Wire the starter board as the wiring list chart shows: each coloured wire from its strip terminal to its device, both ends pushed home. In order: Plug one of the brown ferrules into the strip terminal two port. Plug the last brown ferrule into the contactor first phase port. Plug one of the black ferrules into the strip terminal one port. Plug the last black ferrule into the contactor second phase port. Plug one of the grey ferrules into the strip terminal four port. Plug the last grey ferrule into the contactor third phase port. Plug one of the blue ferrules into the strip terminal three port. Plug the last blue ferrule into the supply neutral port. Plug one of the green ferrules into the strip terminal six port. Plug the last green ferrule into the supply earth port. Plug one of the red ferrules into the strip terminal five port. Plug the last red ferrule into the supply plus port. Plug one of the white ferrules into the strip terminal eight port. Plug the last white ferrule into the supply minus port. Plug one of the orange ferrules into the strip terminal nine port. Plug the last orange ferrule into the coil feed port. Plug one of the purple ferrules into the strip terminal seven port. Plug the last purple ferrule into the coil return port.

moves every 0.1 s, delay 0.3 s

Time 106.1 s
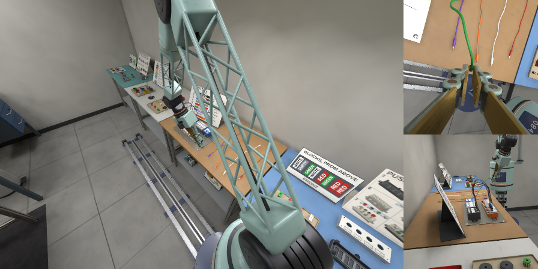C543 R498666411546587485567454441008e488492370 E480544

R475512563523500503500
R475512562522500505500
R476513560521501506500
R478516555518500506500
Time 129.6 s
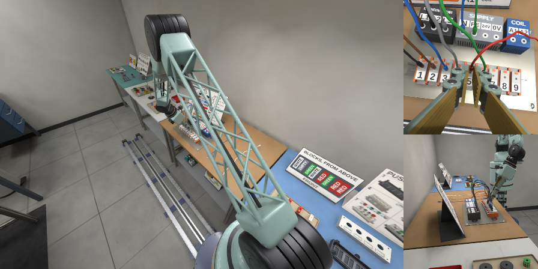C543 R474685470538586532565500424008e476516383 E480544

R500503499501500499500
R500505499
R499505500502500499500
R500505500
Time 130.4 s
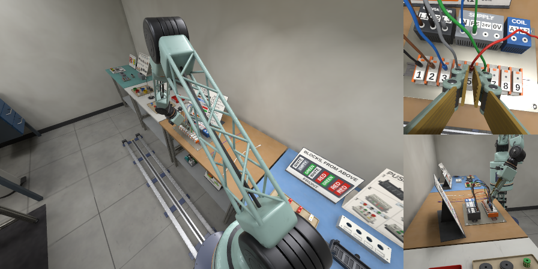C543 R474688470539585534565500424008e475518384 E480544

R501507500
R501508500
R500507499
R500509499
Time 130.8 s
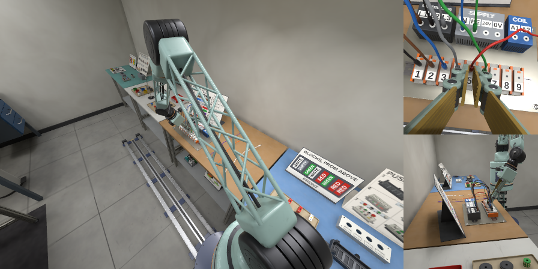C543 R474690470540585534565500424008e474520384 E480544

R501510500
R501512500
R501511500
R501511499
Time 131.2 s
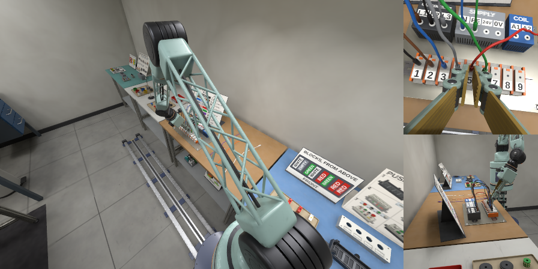C543 R473690470540585535565500424008e473521385 E480544

hold
hold
hold
hold
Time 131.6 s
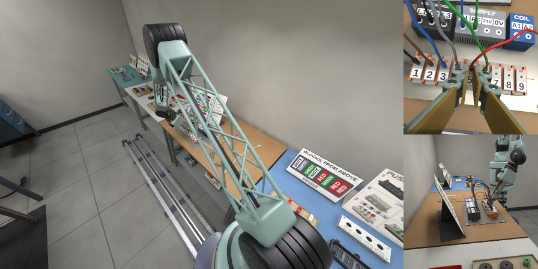C543 R473691470540584535565500424008e473521385 E480544

hold
R501506500
R501501500498500502510
hold
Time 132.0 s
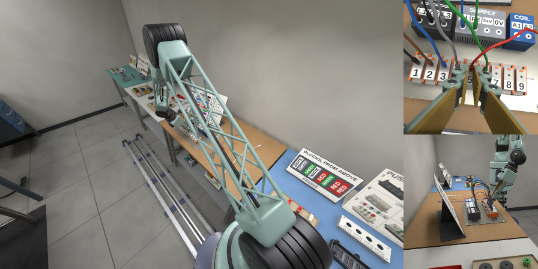C543 R473691470540584535565500424008e473521385 E480544

R501500500
hold
R499498500
R497493498
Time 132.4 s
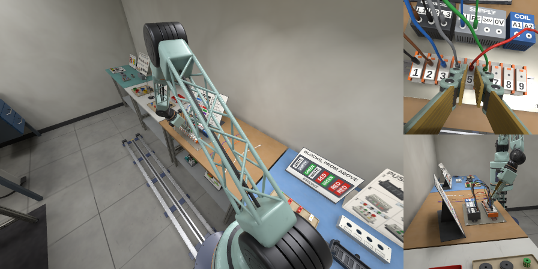C543 R474692469539585534565500424018e474521385 E480544

R494486495
R489473490
R485464486500500499500
R486458482498498497500
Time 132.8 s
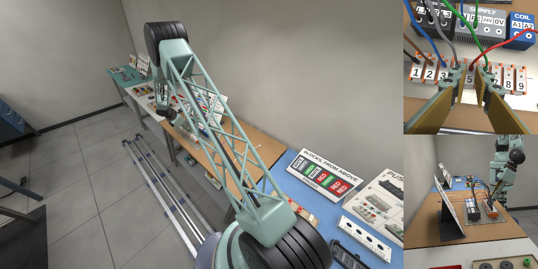C543 R473690469539586534565500424018e474518383 E480544

R490459478494495495500
R503462472488489490500
R514467467483483486500
R524477468478481484500
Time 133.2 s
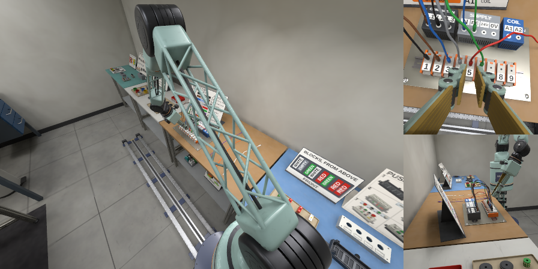C543 R468674463540585534567498426018e473506374 E480544

R532486472475481483500
R538497481472482484500
R543505488471484486500
R547512495470486488500
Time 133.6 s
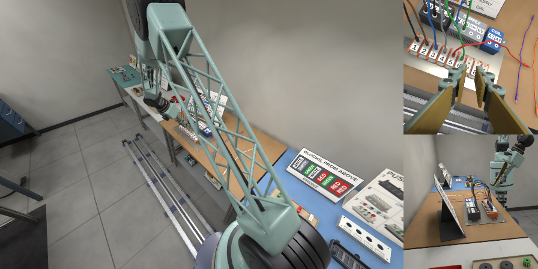C543 R476662448549584523581465454018e475498368 E480544

R549517496469487491500
R549517497468488493500
R550517497468488497500
R549518498468489500500
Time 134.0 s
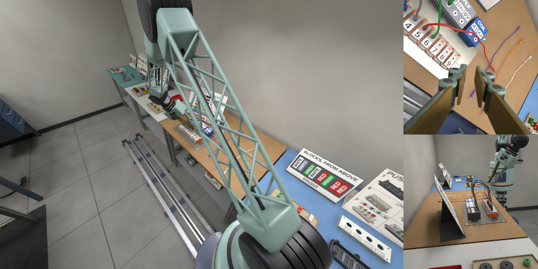C543 R492664445558581504581442488018e481506378 E480544

R550517497468489503500
R550518498468489506500
R552518497468490510500
R552521497468491514500
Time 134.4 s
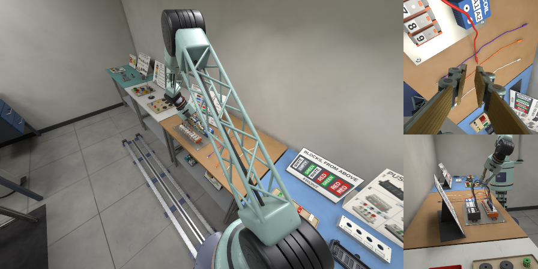C543 R515672443561575475578449535018e493519393 E480544

R548526497471493515500
R537531496479495512500
R525533495487497508500
R512528495495498503500
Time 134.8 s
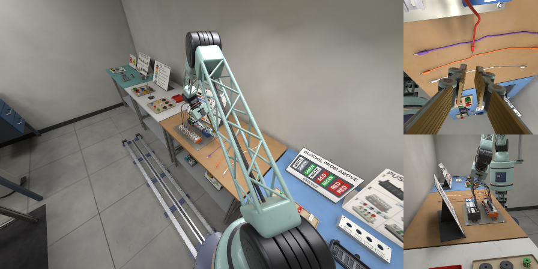C543 R536681442551569449578487561018e511535407 E480544

R505520498
R500509499
hold
hold
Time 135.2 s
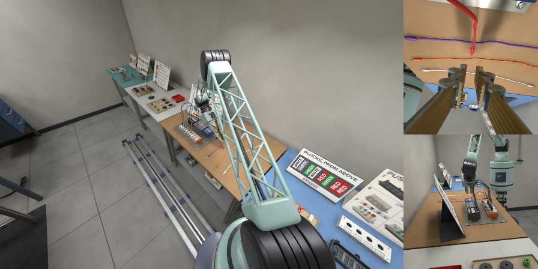C543 R543692440547566442577501563018e518547413 E480544

hold
hold
hold
hold
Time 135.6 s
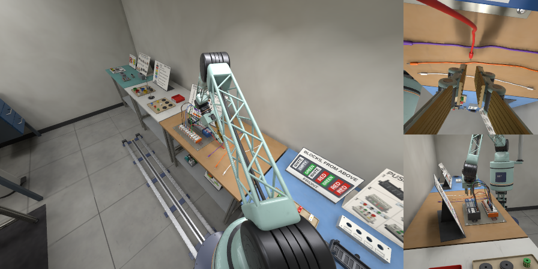C543 R543693440548566443577499564018e517547413 E480544

hold
R501508498499500499500
R502517495498499499500
R504525493497499498500
R504525492498499498500
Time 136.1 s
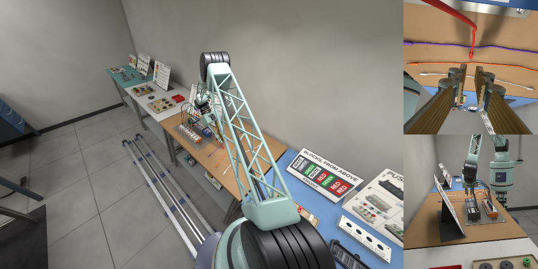C543 R543694440548566443577499564018e517548414 E480544

R503520494
R502511496500500499500
R501504499500500500500
hold
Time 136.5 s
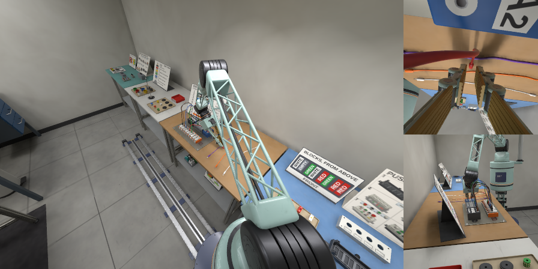C543 R544703437550563441576500565018e516557416 E480544

hold
R500500500500500500482
hold
hold
hold
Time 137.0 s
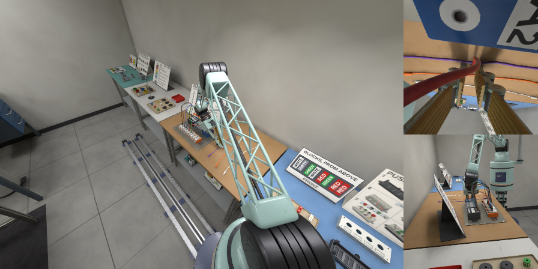C543 R545704437551563441576500565018e516558416 E480544

hold
hold
hold
hold
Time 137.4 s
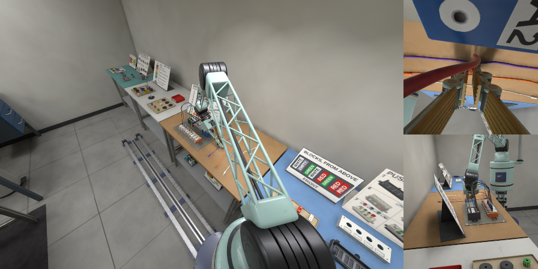C543 R545704437551563441576500565008e516558416 E480544

R501494499
R502487499501500501500
R500477500502502506500
R496471503503504513500
R490469509505508524500
R483470515509510534500
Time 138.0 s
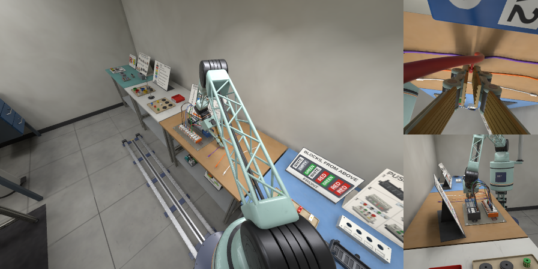C543 R545699436549565442576501565008e518551414 E480544

R479472520513512539500
R477472523516512540500
R477473525519511537500
R477474525521511532500
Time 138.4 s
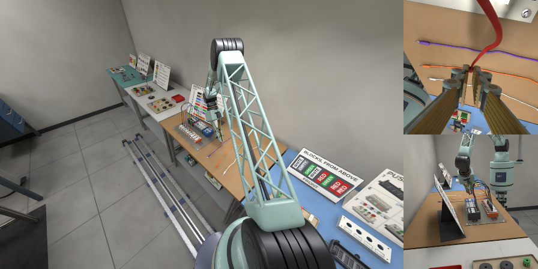C543 R539687442514584447577524559008e534528408 E480544

R477474524523510527500
R478474524524509521500
R479473524524508516500
R479474524523507511500
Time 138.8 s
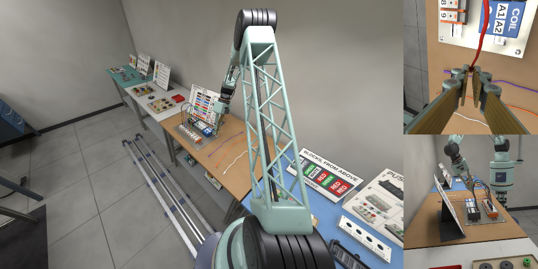C543 R528676453467592478570540559008e551509398 E480544

R480475523523506506500
R480476523522506502500
R481478522520505497500
R481480522518504494500
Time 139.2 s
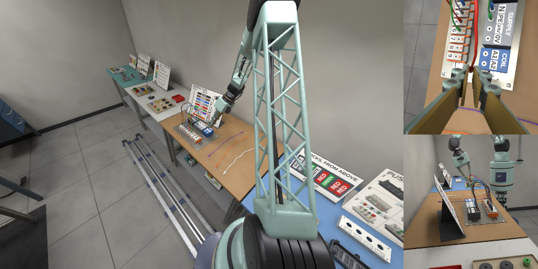C543 R519665462455589510571529565008e554495387 E480544

R479491522515502493500
R479506522512502493500
R480527524508502495500
R481542522
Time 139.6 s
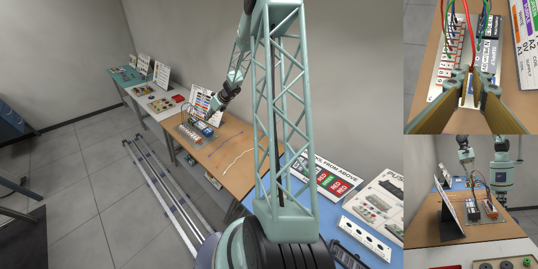C543 R511659472462587533575508566008e545486381 E480544

R485545518
R489540513502500500500
R494526508
R498516504
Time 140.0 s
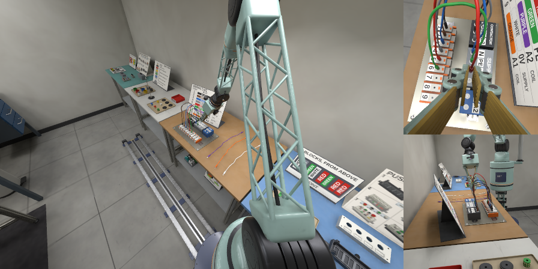C544 R504674478466587536576503565008e538498389 E480544

R499507501
hold
hold
hold
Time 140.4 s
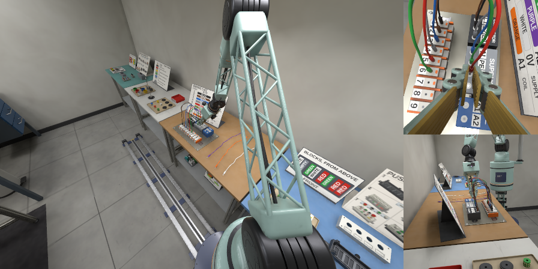C543 R503681481466586538576502565008e536504394 E480544

hold
hold
hold
R500502500501500499500
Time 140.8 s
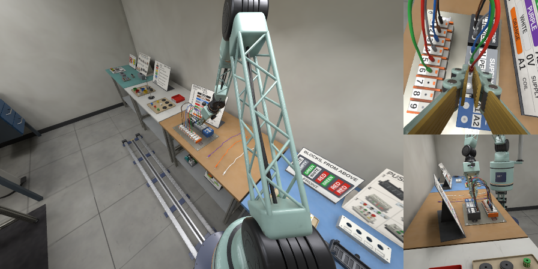C543 R503681481466586538576501565008e536504394 E480544

R500504499502500498500
R500506499
R500506499
R500506500
R500505500
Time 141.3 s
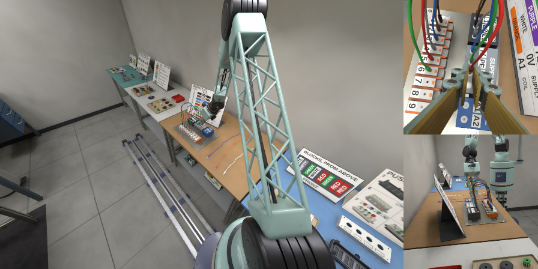C543 R503683481467586539576499565008e535505395 E480544

R501505500
R500506500
R500508500
R500509500
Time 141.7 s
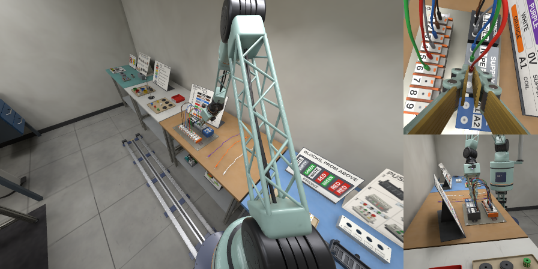C543 R503685480467586539576499565008e535506396 E480544

R501508499
R501510499
R500512499
R500514499
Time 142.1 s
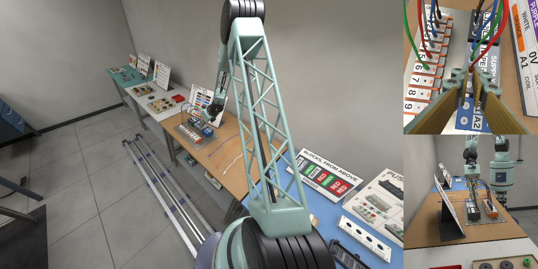C543 R503686481467585540576499565008e535508397 E480544

hold
hold
R500505499
R501501500498500498510
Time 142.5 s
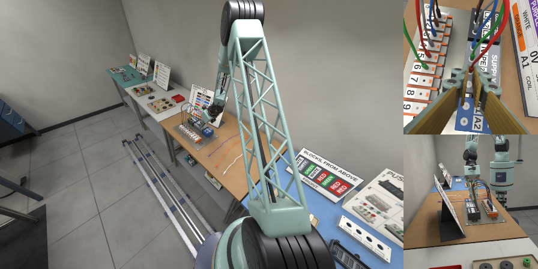C543 R503688481466585541576499565008e535509398 E480544

R501500500
hold
hold
R500498500
